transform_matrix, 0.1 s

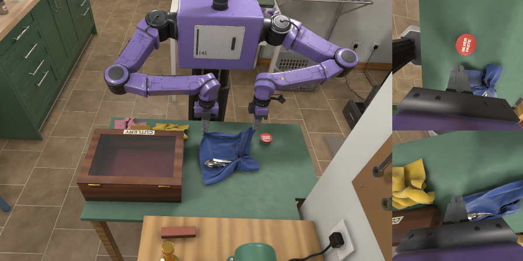R 350 -44 78, 16 0 -99, 1 100 0, 2. L 330 178 79, 12 0 -99, 99 0 12, 2. Base. Camera 1150 -117 931, -68 3 -73, 0 100 4
right matrix: -0.986 0.006 0.164 0.350 0.005 1.000 -0.002 -0.044 -0.164 -0.001 -0.987 0.078; gripper: 0.002
left matrix: 0.004 0.992 0.122 0.330 1.000 -0.005 0.005 0.178 0.005 0.122 -0.992 0.079; gripper: 0.002
base: 0.000 0.000 0.000

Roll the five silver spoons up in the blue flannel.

right matrix: -0.988 0.006 0.152 0.345 0.005 1.000 -0.004 -0.046 -0.152 -0.004 -0.988 0.072; gripper: 0.000
left matrix: 0.004 0.994 0.110 0.326 1.000 -0.004 0.002 0.179 0.002 0.110 -0.994 0.073; gripper: 0.003
base: 0.000 0.000 0.001
